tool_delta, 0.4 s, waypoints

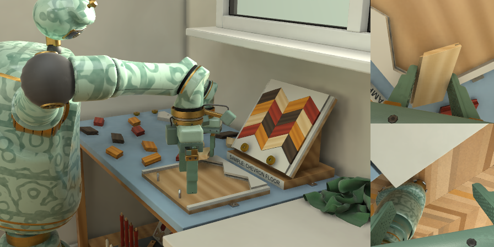R 5 413 985, 0 100 0, 14 0 -99, 110. L 61 561 1545, 0 100 0, -97 0 23, 43. Base. Camera 628, 0 29 96, 100 0 0

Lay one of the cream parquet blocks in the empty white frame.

R500500500500500500500 L537475510500500473487 B500500499
